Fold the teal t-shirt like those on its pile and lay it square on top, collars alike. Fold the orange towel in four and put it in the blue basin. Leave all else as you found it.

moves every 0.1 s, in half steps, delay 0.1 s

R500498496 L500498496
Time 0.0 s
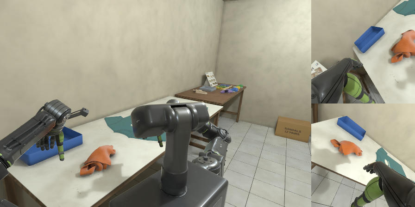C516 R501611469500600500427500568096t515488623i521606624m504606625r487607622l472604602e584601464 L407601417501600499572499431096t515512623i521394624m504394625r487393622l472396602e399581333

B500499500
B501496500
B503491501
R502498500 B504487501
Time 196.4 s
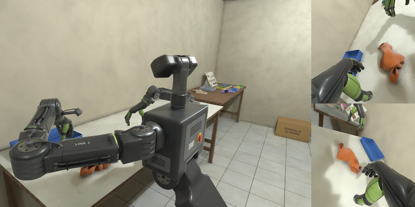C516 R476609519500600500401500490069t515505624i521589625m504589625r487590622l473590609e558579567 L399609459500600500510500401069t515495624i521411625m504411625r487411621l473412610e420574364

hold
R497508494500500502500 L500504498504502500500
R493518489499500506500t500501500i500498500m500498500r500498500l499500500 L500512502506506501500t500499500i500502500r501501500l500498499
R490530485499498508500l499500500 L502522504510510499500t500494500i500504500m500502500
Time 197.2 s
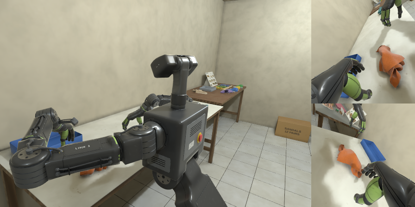C516 R470621512490599499401490488061t515510624i521585625m504587625r487586622l473585610e556587567 L399618461502599515497515401059t515489624i521416625m504414625r487414621l473413610e421580361

R479550470498498516500t500501500i500497500m500496500r500497500l499501499 L501538508520518500500t500499500m500504500r500503500l499502499
R479546468498498516500t500505500i500497500m500499500l499501499 L503538510520518498500t500496500i500503500m500501500l500501500
R479542468498496516500t500501500m500496500r500497500l499503498 L505538511520518498500t500499500m500504500r500503500l500502500
R481538470498496518500t500504500i500497500m500499500l499501498 L503536510520518498500t500496500i500503500m500501500
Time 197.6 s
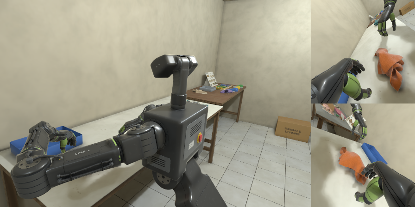C516 R465630506479598497403479486055t515513624i521582625m504584625r487584622l473582611e554595565 L399625464505596527485528405055t515487624i521418625m504416625r487416621l472415609e422585360

R481534468498498522500t500500501i500498500m500496500r500497500l499504498 L503536510520516498500t500499500m500503500r500503500l500502500
R482532466497498526500t500504500i500498500m500499500l500499498 L505536513519516496500t500496500i500502500m500501500r500502500
R484532466497498528500t500499500i500500501m501500500r500498500l500499499 L507534513517516494500t499500500m500503500r500502500l500502500
R484532466497498528500t500504499i500497500m500499500 L507534513517516494500t500496500i500502500m500501500
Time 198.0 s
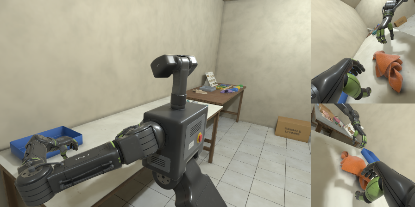C516 R459639498461592494409461485050t515516624i521580625m504581625r487581622l473583609e554609560 L400634467514590541474544414049t515484624i521421625m504419625r487419621l473417609e422596364

R484530466495498528500t500499500i499500500m500499500r500498500l500498500e511558469 L508534515517516496500t500501500i499500500r500502500l500502500e497532528
R486526462495498528500t500504500i500498500e514558465 L508534517517516496500t501496500i500502500m500501500
R488524462497498528500t500500501i500499500m500497500r500498500l500498500 L508532515515516496500t500501500i500500501m500501500r500502500l500502500
R488518466497498526500t500504500i500497500m500499500 L508528515515514496500t500496500i500502500
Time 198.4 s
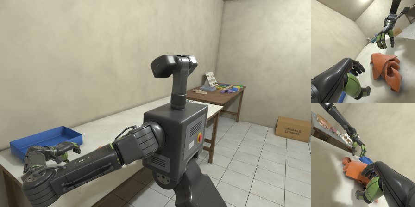C516 R456644491445583490418445486047t515517624i521578625m504580625r487579622l473581609e556619555 L401641470522584549467554422046t515483624i521422625m504420625r488421621l472419609e422601368

R489514471498498522500t500499500i500499500m500497500l500499500 L509524513513512495500t500501500i500501500
R492510477498498516500r500499500 L507516511508508497500m500502500r500501500e505532527
R496506483499498512500 L505510507506506499500e506526519
L504506502e503514510
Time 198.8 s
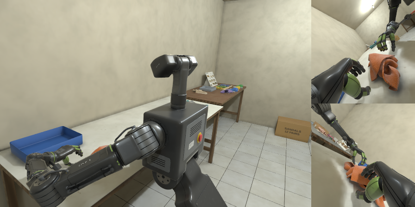C516 R452647485434574488428432486045t515517624i521577625m504577625r487578622l473580609e559631545 L403646473529579554463562430045t515483624i521423625m504422625r488422622l472420609e423610375

R502500498
L502498500500500500500
R502498500
hold
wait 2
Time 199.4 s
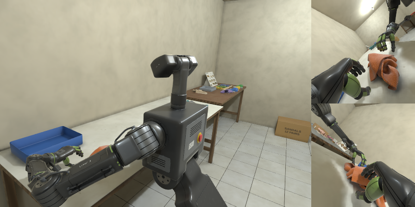C516 R452647484433573488428432486045t515517624i521577625m504577625r487577622l473580609e560631545 L403647473529578555463562431045t515483624i521423625m504423625r488422622l472420609e423610376

R502498502
hold
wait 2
R500500498498500502500t500499500i500501500m500501500r500501500
R496500496t500497500i500503500m500503500r500503500l500502500
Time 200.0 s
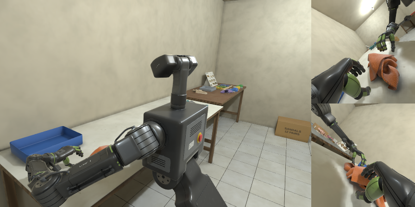C516 R452647485433573487428432486045t515517624i521577625m504577625r487577622l473580609e560631545 L403646473529579555463562431045t515483624i521423625m504423625r488422622l472420609e423610376

R490502495500500504500
R487504494499500506500t500495500i500504500m500504500r500504500l500504500
R485506492499500508500i500503500m500503500r500503500l500504500
R483504492499500510500t500495500i500505500m500505500r500505500l500505500
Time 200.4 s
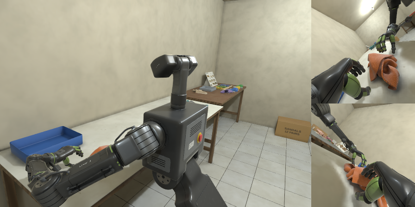C516 R449648483430571487431429487053t515513624i521581626m504581625r487581622l473583609e559633543 L403646473529579555463562431045t515483624i521423625m504423625r488422622l472420609e423610376

R481504494499500508500
R481504494499500508500t500497500i500504500m500503500r500504500l501501501
R478502496t500498500i500502500m500502500r500502500l500501500
R476500497t500497500i500502500m500502500r500502500l500502500
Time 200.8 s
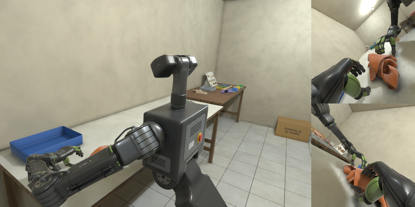C516 R445649482426566486435425487060t515510624i521585626m504585625r487586622l473588610e558638537 L403646473529579555463562431045t515483624i521423625m504423625r488422622l472420609e423610376

R472498499500502502500t500496500
R474498499t500495500e472502499
R480498502t500495500e477498504 L502496500
R488498503t500496500i500499500m500499500r500499500l500499500
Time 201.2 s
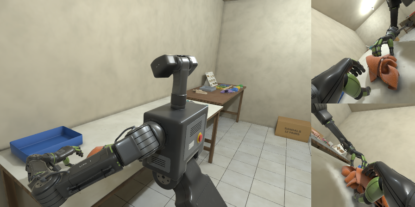C516 R439648482426566487436425488063t515509624i521587626m504587625r487587622l472589609e552639536 L403646473529579555463562431045t515483624i521423625m504423625r488422622l472420609e423610376

R496492502l500499500
R502484500t500499500i500500499m500499500r500496500l500497500
R504476500t500506500i500498500m500499500r500495500l500496500
R502474500t500512500i500496500m500498500l500496500
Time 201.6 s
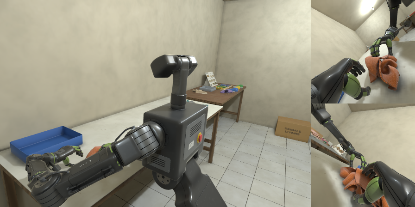C516 R438646482426566487435425488064t515506624i521586625m504586625r487585622l473586609e550638537 L403646473529579555463562431045t515483624i521423625m504423625r488422622l472420609e423610376

R502478500t500502500i500499500m500499500r500501500l500501500
R502484500
Ri500501500
hold
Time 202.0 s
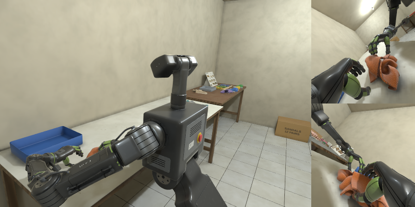C516 R438642482426566487436425488059t515510624i521584625m504585625r487584622l473586609e548636540 L403646473529579555463562431045t515483624i521423625m504423625r488422622l472420609e423610376

hold
hold
hold
hold
R504490502500500496500
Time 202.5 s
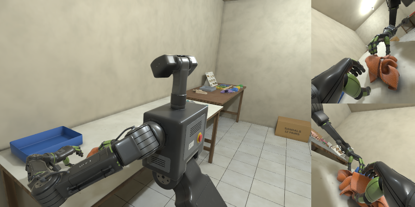C516 R438643482426566487436425488060t515509624i521584625m504585625r487584622l473587609e548636540 L403646473529579555463562431045t515483624i521423625m504423625r488422622l472420609e423610376

R504484504501500492500
R505478507502502486500
R507470509502504480500
R509466511505504476500
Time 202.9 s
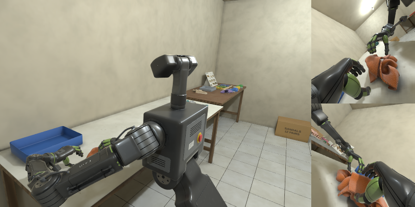C516 R438640483430570487431429488060t515509624i521584625m504585625r487584622l473586609e545632544 L403646473529579555463562431045t515483624i521423625m504423625r488422622l472420609e423610376

R509466513505504474500
R508468515505506472500
R508472517505504472500
R508476521505498472500
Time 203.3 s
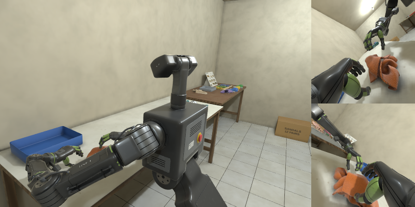C516 R440633486446584493417446488060t515509624i521584625m504585625r487584622l473586609e534619552 L403646473529579555463562431045t515483624i521423625m504423625r488422622l472420609e423610376

R505480531505494472500
R500480538505494472500
R495482546505494472500e485426529
R493482549503492474500
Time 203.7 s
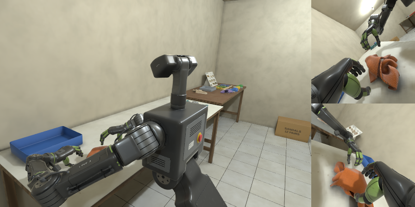C516 R441630492463593495409463483060t515509624i521584625m504585625r487584622l473586609e530608557 L403646473529579555463562431045t515483624i521423625m504423625r488422622l472420609e423610376

R488484551503492474500
R486486551505492472500
R487490547505492474500
R487492541504488478500
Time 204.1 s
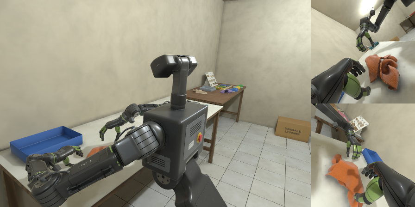C516 R439628503483598497404483477060t515509624i521584625m504585625r487584622l473586609e528595561 L403646473529579555463562431045t515483624i521423625m504423625r488422622l472420609e423610376

R488496535504484484500
R490500533503478490500
R490504533502474496500
R490506533500472500500
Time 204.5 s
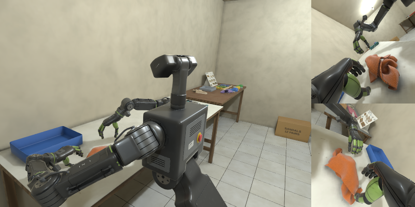C516 R436628512496600499408496462060t515509624i521584625m504585625r487584622l473586609e525590561 L403646473529579555463562431045t515483624i521423625m504423625r488422622l472420609e423610376

R491508531500472500500
R489512529502472500500
R489514527502472500500
R491516523500472500500
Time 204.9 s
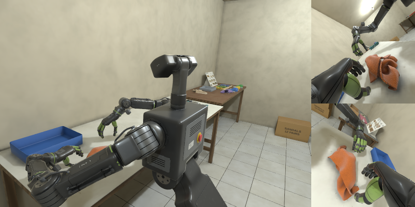C516 R434630518497600498416496446060t515509624i521584625m504585625r487584622l473586609e524591561 L403646473529579555463562431045t515483624i521423625m504423625r488422622l472420609e423610376

R492516521500472498500
R490518519502472498500
R490520517502470500500
R493524513502470500500
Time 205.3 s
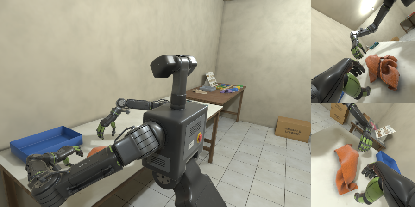C516 R431635524499600498432497427060t515509624i521584625m504585625r487584622l473586609e519594557 L403646473529579555463562431045t515483624i521423625m504423625r488422622l472420609e423610376

R493526509502472500500
R493528507502476500500e474506483
R496528504500478500500e476506483
R498522502500484500500
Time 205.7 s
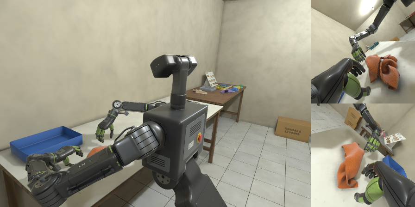C516 R429640525499600498446498416060t515509624i521584625m504585625r487584622l473586609e514595555 L403646473529579555463562431045t515483624i521423625m504423625r488422622l472420609e423610376

R500516502500490500500
R502506500500494500500
hold
R502498500
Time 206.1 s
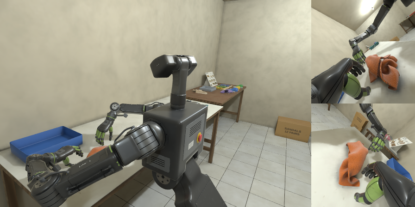C516 R428644526499600498454498411060t515509624i521584625m504585625r487584622l473586609e511597553 L403646473529579555463562431045t515483624i521423625m504423625r488422622l472420609e423610375

hold
Rt500502500i500499500
R500502498t500501500m500499500
R498506496502502500500m500499500r500498500l500498500
R495510493502504500500t500505500i500497500m500498500
